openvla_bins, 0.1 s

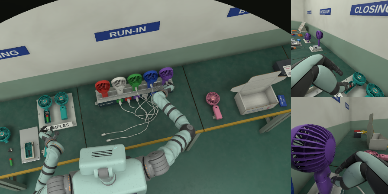R 145 -90 1932, -15 -42 90, 98 -17 8, 2, tips 13 29 104, 14 50 105, 5 37 53. L -565 176 1678, 6 -50 86, 100 7 -2, 11, tips 13 -23 104, 13 -56 106, 5 -36 62. Base. Camera 1894, 2 -41 -91

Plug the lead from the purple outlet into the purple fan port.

127 127 128 128 127 131 0 129 130 127 128 127 128 128 128 128 128 128 128 128 128 128 35 128 128 128 128 128 128 128 128 128 128 128 128
